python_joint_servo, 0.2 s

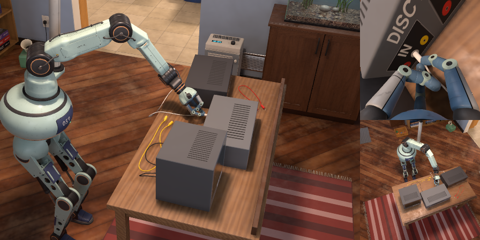R joints -30 57 83 -112 34 -55, 666 262 50, 78 -11 -61, -62 -13 -77, 16, tips 0 28 102, 9 5 143, -8 6 144. Torso joints 276. Base. Camera 1053 -1515 1307, -22 78 -58, 95 30 3
arm.servo_j([-0.517, 0.995, 1.450, -1.954, 0.596, -0.956])
arm.gripper.move(0.016)
arm.move_thumb(0.000, 0.028, 0.102)
arm.move_index(0.009, 0.005, 0.143)
arm.move_middle(-0.008, 0.006, 0.144)
torso.move(0.276)
base.move(0.000, 0.000, 0.000)

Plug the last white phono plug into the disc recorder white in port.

arm.servo_j([-0.516, 0.997, 1.447, -1.956, 0.598, -0.954])
arm.gripper.move(0.027)
arm.move_index(0.016, 0.009, 0.142)
arm.move_middle(-0.016, 0.010, 0.142)
